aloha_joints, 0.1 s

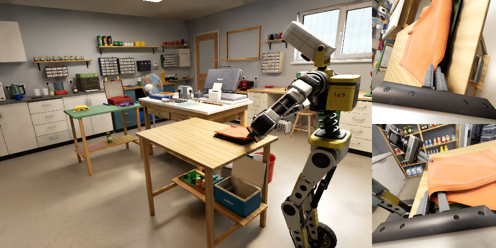R joints 30 50 -64 87 -37 49 -109, 384 -99 48, 3 96 -28, 100 -3 1, 18. L joints 31 59 -80 125 -11 -35 -2, 386 114 57, 67 -49 -56, -64 2 -77, 5. Torso joints 458. Base. Camera -259 1358 549, 67 -69 -27, -72 -69 -5
[0.537, 1.029, -1.391, 2.173, -0.187, -0.617, -0.037, 0.05, 0.519, 0.869, -1.121, 1.518, -0.651, 0.851, -1.898, 0.17, 0.458, 0.000, 0.000, 0.000]

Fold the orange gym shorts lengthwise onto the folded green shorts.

[0.539, 1.029, -1.392, 2.174, -0.182, -0.620, -0.038, 0.00, 0.521, 0.884, -1.122, 1.514, -0.655, 0.869, -1.897, 0.17, 0.458, 0.000, 0.000, 0.000]
